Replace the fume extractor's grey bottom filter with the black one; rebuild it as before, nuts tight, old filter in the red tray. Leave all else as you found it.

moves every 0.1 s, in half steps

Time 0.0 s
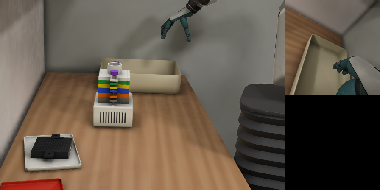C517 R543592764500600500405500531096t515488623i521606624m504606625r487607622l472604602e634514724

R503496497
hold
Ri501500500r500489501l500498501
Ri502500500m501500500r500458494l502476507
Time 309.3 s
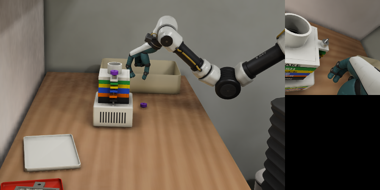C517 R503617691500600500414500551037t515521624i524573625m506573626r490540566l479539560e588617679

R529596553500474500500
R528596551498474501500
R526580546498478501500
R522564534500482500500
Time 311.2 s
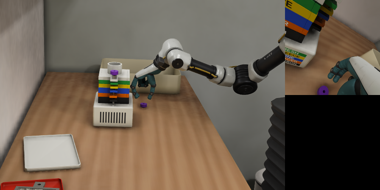C517 R509642704500600500405500531037t515521624i524573625m506573626r490540566l479539560e609619702

R507532502
R507542502
R504536500
R502522499
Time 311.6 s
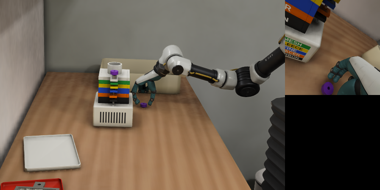C517 R510649705500600500405500531037t515521624i524573625m506573626r490540566l479539560e611621701

hold
hold
Rt500505500i500494500m500494500
Rt500501500i500499500m500499500
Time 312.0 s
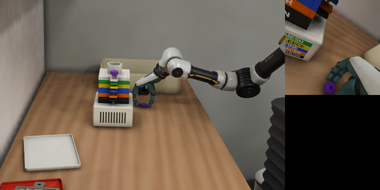C517 R510650705500600500405500531035t515522624i524572625m506572626r490540566l479539560e611622700

Rt501506499i499496499m500496499r500500498l500500499
Rt501513498i499494499m500494498r500500497l500500497
Rt501517496i499491498m500491497
Rt500501501i500497501m500496501r500500501l500500501
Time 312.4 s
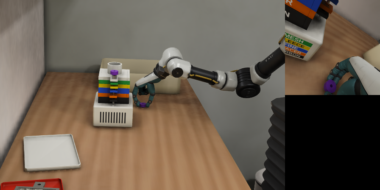C517 R510650705500600500405500531021t515530623i524566625m506566624r491540564l479539557e611622700

Rt500499500i500500501m500500501l500500502
Rt501506499i499497499m500497499r499500500l500501500
Rt501514496i499494498m500495497r500500497l501500497
Rt501514496m500494497l501500497
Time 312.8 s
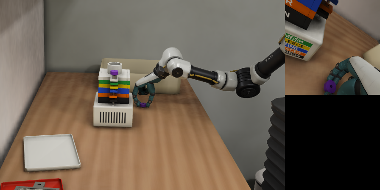C517 R510650705500600500405500531021t516530624i523566625m506566624r490540563l479539557e611622700

R501492497t501515496i499492498m500492498r500500497l501500497
R501474497r500500497
R501452497l500500498
R495428493501494502500m499492497r500500497l500500498
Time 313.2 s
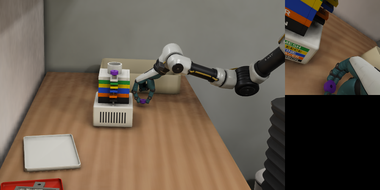C517 R509646705500600500405500530020t516530624i523565625m507565625r490540561l479539555e610620701

R489416487500486500500l500500498
R478402481500476500500
R472400477500472500500r500501498l500501498
R468394474500468500500
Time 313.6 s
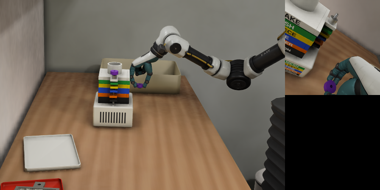C517 R505627701500600500401500515020t516530624i523565625m506565625r491540558l479540552e603614702

R468394474500468500500
R468394474500468500500r499501499l500501499
R468396472500468500500
R465402471500466500500
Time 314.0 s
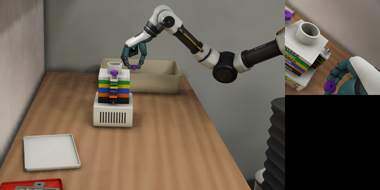C517 R498607696500600500400500492020t516530624i523565625m506565625r490541557l478541551e588606695

R462410467500462500500r500502499l500501500
R462430467501462502500
R461446466501462502500
R462466467500462500500
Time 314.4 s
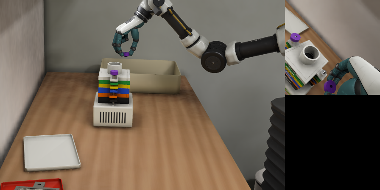C517 R489594690500600500406500467020t516530624i523565625m506565625r490543556l478542551e575594685

R463474469500462500500
R466484472501462502500
R471492475501464502500
R479510480501476502500
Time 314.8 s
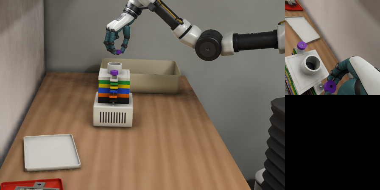C517 R483592685500600500416500446020t516530624i523565625m506565625r490543556l478542551e568581678

R488524485
R497522493500498500500
R501508497
hold
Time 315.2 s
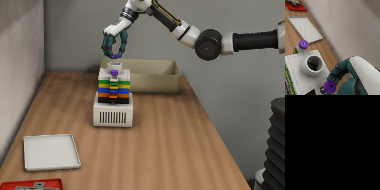C517 R481596684500600500418500442020t516530624i523565625m506565625r490543556l478542551e567581676

hold
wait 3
R506496498
hold
hold
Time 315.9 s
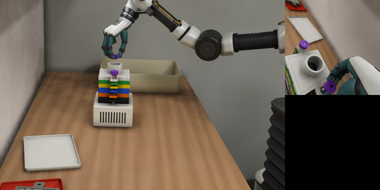C517 R481596684500600500418500442020t516530624i523565625m506565625r490543556l478542551e567581676

hold
R504496499
R504500500
R506504500
R506506498498498501500
R506506498
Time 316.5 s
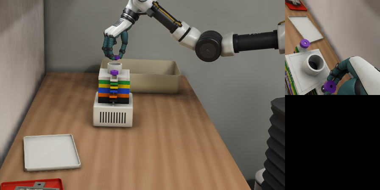C517 R481598684500600500419500442020t516530624i523565625m506565625r490543556l478542551e568582677

R506508498
R506508498
R504508499
R504506499
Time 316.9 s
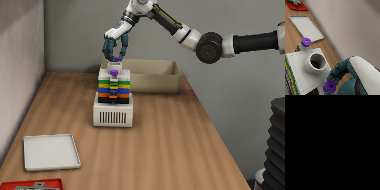C517 R482600684500600499419499442020t516530624i523565625m506565625r490543556l478542551e568584678

R504510499
R504512499
R502496499t500515496i500494499m500493498
hold
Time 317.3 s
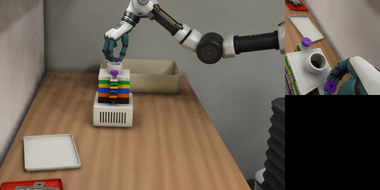C517 R482600684499600499419499442020t516530624i523565625m506565625r490543556l478542551e568584678

hold
hold
R505498496
hold
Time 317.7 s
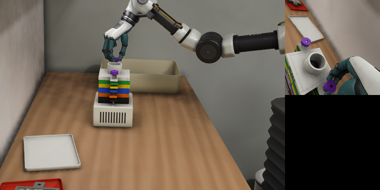C517 R481600684500600499419499442020t515531624i524565625m506565625r490543556l478542551e568583678

R503492497
R503482497
R503476497
R506480498
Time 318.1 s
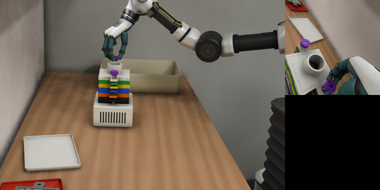C517 R481597684500600499419499442020t515531624i524565625m506566625r490543556l478542551e568582677

hold
hold
hold
hold
R501500497502502499500
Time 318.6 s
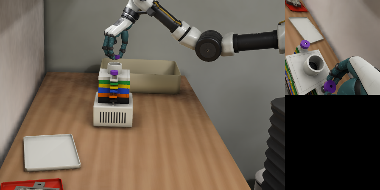C517 R482597684500600499419499442020t515531624i524565625m506566625r490543556l478542551e568582677

R501502497
R503506497503500501500t502514496i498493498m500492497
R504506499503500501500
R504508499
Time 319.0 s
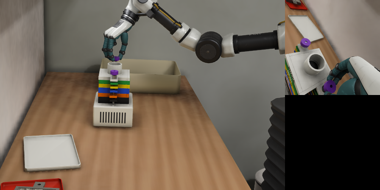C517 R481598684500600501419500442020t515531624i523565625m506566625r490543556l478542551e568583677

R504506499
R504508499
R504506499
R504510499
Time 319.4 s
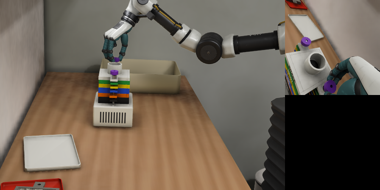C517 R481600684500600501418500442020t516530624i523565625m506565625r490543556l478542551e568584677

R504496499
hold
hold
hold
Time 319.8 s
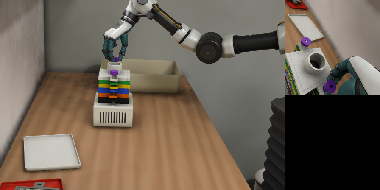C517 R481600684500600501418500442020t516530624i523565625m506565625r490543556l478542551e568584677

hold
hold
R504486499
R504474499
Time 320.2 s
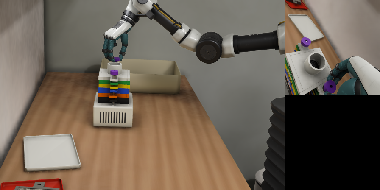C517 R481599684500600501418501442020t516530624i523565625m506565625r490543556l478542551e568583677

R503474497
hold
hold
hold
Rt500515495
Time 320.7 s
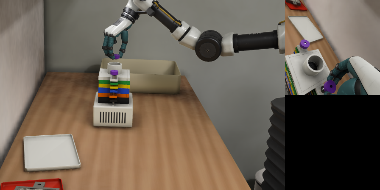C517 R481597684500600501418501442020t516530624i523565625m506565625r490543556l478542551e567582677

R504500499501500502500
R503504497
R504508499501500502500
R504508499501500502500
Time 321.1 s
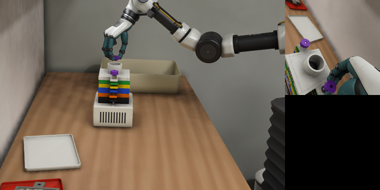C517 R481598684499600501418500442020t515530624i523565625m506565625r490543556l478542551e568583677

R504508499
R503506497
R504506499
R504508499
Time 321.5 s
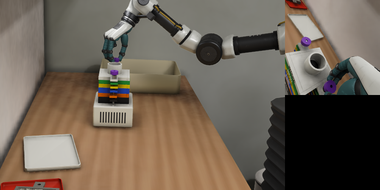C517 R481600684499600501418500442020t515531624i523565625m506565625r490543556l478542551e569585677

R504508499
R504506499
R504502499
hold
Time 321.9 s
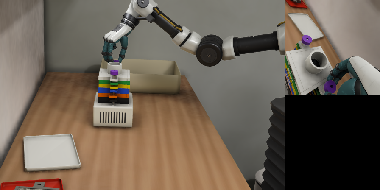C517 R481602684499600501418500442020t515531624i523565625m506566625r490543556l478542551e569586677

hold
R504496499499510498500t502517494i499492497m500491496
R504494499499524498500t503519493i499491497m500489496
R505494496499554498500t503520493
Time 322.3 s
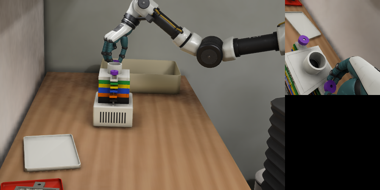C517 R481602684500600501413500451019t515531624i523565625m507566625r490543556l478542551e569587677

R505494496500582500500
R504494494498604501500i499490497
R504494494500614500500
R504494494500620500500
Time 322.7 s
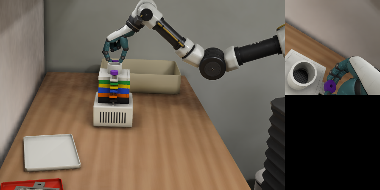C517 R481602683500600500400500510019t515531624i524565625m507566625r490543556l478542551e571597670

R502494495503622501500
R502494495503620501500
R502494495502616499500t502516495i498492498m499491496
R500494496500602500500t501506499i499497500m500497499
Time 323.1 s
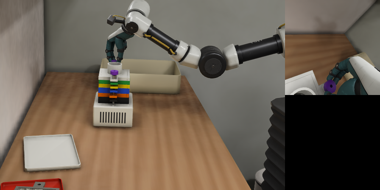C517 R481602683500600500446500584020t516531624i524565625m506566625r490543556l478542551e567592655

R500494496502582499500t500499500i500501500m500501500
Rt500497500i501503500m500503500
R503494497502500499500t500496500i501505500m500505500
R504496499500458500500i500504500
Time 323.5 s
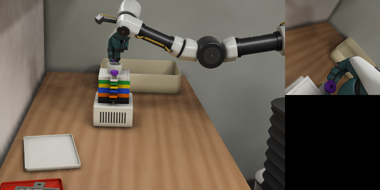C517 R481602683500600501465500594027t515527624i525569625m506570625r490543556l478542551e564582650

R506496500500430500500t500497500i500501500m500502500
R507498502500408500500t500497500i499500500r500499502l500500503
R504496500500394500500r500498506l501498505
R504496500500382500500t500498500r500498504l501498506
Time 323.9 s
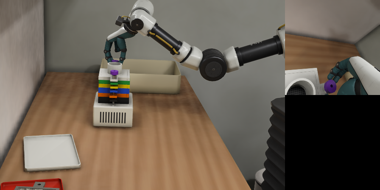C517 R481602683500600501416500554031t515524624i524570625m506571625r490541560l478541555e568595658

R504494500500378500500r500498506l500499503
R504494500500378500500r500499505l500500502
R503494501498380501500i500499500m500499500l500499503
R502496499498390501500t500504500i500495500m500495500r500500503l501499503
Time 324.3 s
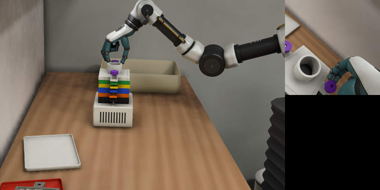C517 R481602684500600501403501475031t515524624i524570625m506571625r490540565l478540558e571595673

R502494499498408501500
R502494499498446501500i500495500m500495500
R504494499498486501500t500503501i500499500m500495500
R506496498500532500500t500503501
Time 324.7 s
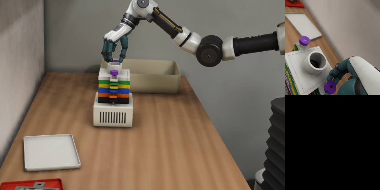C517 R481602684500600500415500448023t515528625i524566626m506566626r490540566l479539560e569586677

R506496498500570500500t500499500i500499500m500499500
R505498496500600500500t501507498i499494499m500494498r500500498l500500499
R503498497500612500500t502515495i499490497m499490496r500500497l500500497
R503496497500618500500t502521493i498488496m499488495
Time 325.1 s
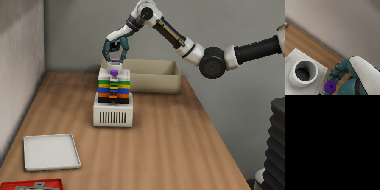C517 R481602683500600500401500512020t515530624i524564625m506565626r490540564l479539558e571596671

R503496497500622500500m499488495r500500497l501500497
R503496497500622500500t502520493i498488496m500487495r500500497l501501498
R503494497502618499500r500500497l501501498
R503494497502608499500t501510497i499494499m500493498r500500499
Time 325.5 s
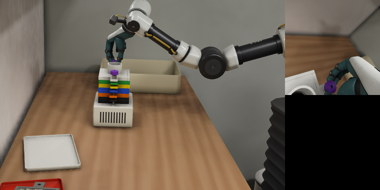C517 R481602683500600499440500580019t515530624i524564625m507565626r490540561l479540555e567593656

R503494497502592499500t499500500i499500500m499500500r500500502l500499501
R505494496502558499500t500498500i500502500m499502500r500500502
R506496498502516499500t500496500i500504500m499504500
R506496498502474499500t500496500i500504500m500504500
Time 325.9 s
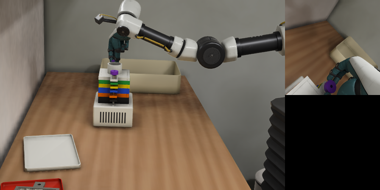C517 R481602683500600500467500594026t515527624i524567626m506568626r491540563l479539556e564582650

R504496500500440500500t500497500
R504496500500416500500m500502500r500500501l500500501
R504496500500398500500t500498500r500500502l500500502
R504496500500386500500i500501499m500500499
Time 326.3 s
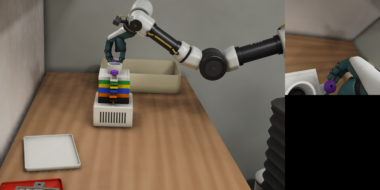C517 R481602683500600500426500568030t515525624i524569626m506571626r491540564l479539557e568594657

R504496500500380500500i500501500r500500502l500500502
R504496500500378500500
R502496499500378500500
R503494501500384500500t500504500i500495500m500495500
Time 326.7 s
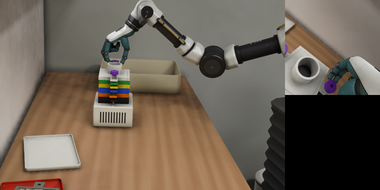C517 R481602683500600501402501482032t515524624i524570626m506570625r491540566l479539559e571595672

R502494499498402501500i500494500
R504494499498430501500i500494500
R504494499498470501500t500503501i500499500
R506496498498514501500m500501500
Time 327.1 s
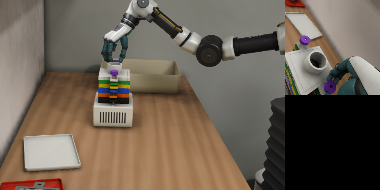C517 R481602684500600501416500446024t515528624i524566626m506566625r491540566l479539559e569586677

R506496498500558500500t500504500
R505496496500588500500t501505499i499494499m500496499
R502496495500608500500t502513495i499490497m500491497r500501498l500500498
R502496495500616500500t502520493i498486496m500487496r500500497l501500497
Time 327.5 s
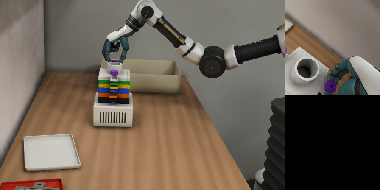C517 R481602683500600500400500504020t515530624i524565625m506566625r491540565l479539558e571596672

R503496497500622500500t502520493
R503494497501620502500t502520493r500500497l501501497
R503494497500620500500m499489496r499500497
R503494497502612499500t502514496i499492498m499492497r500500498l500500499
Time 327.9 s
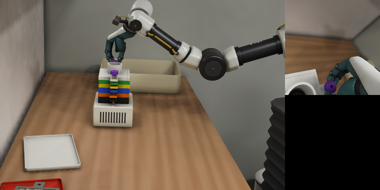C517 R481602683500600499434500576019t515531624i524564625m506566625r490540561l479540555e568594657

R503494497502598499500t500504499i500497499m500498499r500500501l500499501
R503494497502574499500t500499500i500501500m501501500
R504494499500534500500t500497500i500503500m501503500r500500502
R504496499500492500500t500495500i499505500m500504500
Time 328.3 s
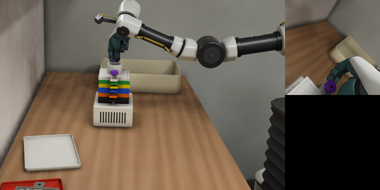C517 R481602683500600500469500595024t515528624i524567626m507568626r491540563l479539556e564582650

R506496500500452500500
R506496500500426500500i500503500r500500501l500500501
R504498500500404500500t500498500r500500502l500500502
R504498499500390500500
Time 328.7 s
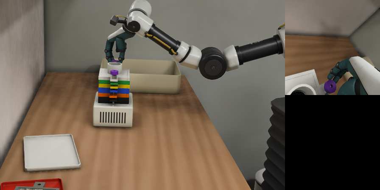C517 R481602683500600500432500573031t515525624i524570626m507571626r491540564l479539557e567593656

R504496500502382499500l500500502
R504494500500378500500t500499501r499500502
R503494501500378500500
R503494501498378501500t501503500i500496500m500496500l500500501
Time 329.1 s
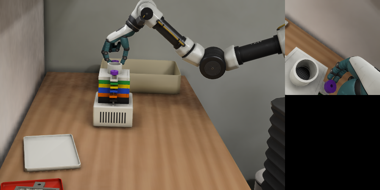C517 R481602683500600501400501490032t514523625i524570626m507571626r490540566l479539559e571596671

R502496499498394501500t501506500i500494500m500494500r500501500
R502494499498414501500t501506500
R504494499498446501500t500505500i500495500m500499500
R506494498498476501500t500503499i499497499m500498499
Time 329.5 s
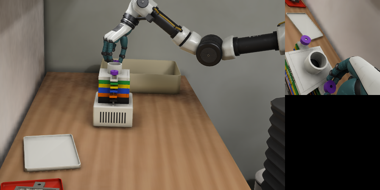C517 R481602684500600501418500443023t515528625i524566626m506566626r490540566l478539559e569586677

R506496498t501512496i499494498m500494497r500500498l501501498
Rt502519493i498490496m499489495r500500497
Rt503520493i498489497l501501497
R504494499500504500500t502520493i498488497m499488496r500500497
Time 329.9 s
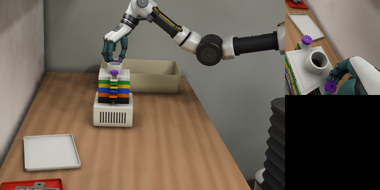C517 R481602684500600500418500442019t515531624i523565625m506565625r490540563l479540557e569586677

R504494499500512500500t502515495i499491497m500491497r500500497l500500498
R504494499500532500500t501513496i499492497l500500498
R504494499500562500500i499492498m500492497r500500497l500500498
R505494496500590500500l500501498
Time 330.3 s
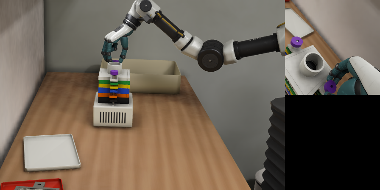C517 R481602684500600500405500468020t515530624i524565625m506565625r490540560l479540554e570591677

R505494496500608500500t501515496r500501497l500501498
R505494496500618500500t501517495i499490497m500490497l500501498
R503494497502622499500t502519494i498489497m500489496r500501498l500501498
R502494495502622499500t502520493i498488496r500501498l500501498
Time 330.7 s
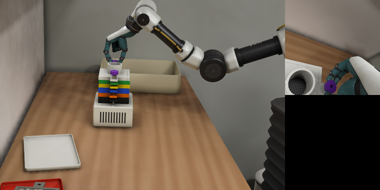C517 R481602683500600499407500536019t515531624i524564626m506565625r490541558l478541552e570597665

R502494495502618499500t502519493i498489496
R503494497502612499500t501513496i499493498m500493497
R503494497502596499500t500503500i500499500m500498500r500500501l500500501
R503494497502570499500t500499500i500502500m500502500
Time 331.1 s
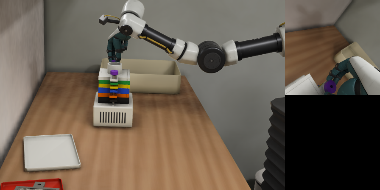C517 R481602683500600500463500593021t515529624i524565626m507566626r490542557l478542551e565586652

R504494499500528500500t500497500i500504500m500504500
R506496498500488500500t500495500i500506500m500505500r500499501l500499501
R506496500500450500500t500494500i499505500m500504500r500500503l500500502
R504498499500424500500t500496500m500502500r500499504l501498503
